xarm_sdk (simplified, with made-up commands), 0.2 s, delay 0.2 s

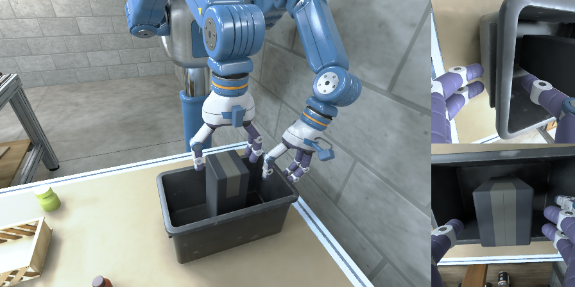R 665 -136 216, 0 0 -100, 0 100 0, 96, tips 0 -57 145, 12 56 147, -12 56 147. L 663 1 125, 0 -41 -91, -1 -91 41, 45, tips 0 31 145, 12 -31 146, -12 -31 146. Camera 1000 -277 516, -76 27 -59, 32 95 1
right.set_servo_cartesian([665.3, -135.9, 216.3, -180.0, 0.0, -180.0])
right.set_gripper_position(644)
right.move_thumb(0.0, -57.1, 145.2)
right.move_index(11.5, 55.5, 146.9)
right.move_middle(-11.5, 55.5, 146.9)
left.set_servo_cartesian([663.1, 1.0, 124.9, 156.0, -0.3, -0.2])
left.set_gripper_position(300)
left.move_thumb(0.0, 31.0, 145.2)
left.move_index(11.5, -30.6, 146.3)
left.move_middle(-11.5, -30.6, 146.3)

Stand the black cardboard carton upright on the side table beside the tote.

right.set_servo_cartesian([663.5, -136.2, 168.4, -180.0, 0.0, -180.0])
right.set_gripper_position(645)
right.move_thumb(0.0, -57.7, 145.3)
right.move_index(11.5, 55.9, 146.9)
right.move_middle(-11.5, 55.9, 146.9)
left.set_servo_cartesian([663.0, 1.1, 124.3, 155.9, -0.1, -0.2])
left.set_gripper_position(219)
left.move_thumb(0.0, 24.4, 145.2)
left.move_index(11.5, -24.1, 146.3)
left.move_middle(-11.5, -24.1, 146.3)
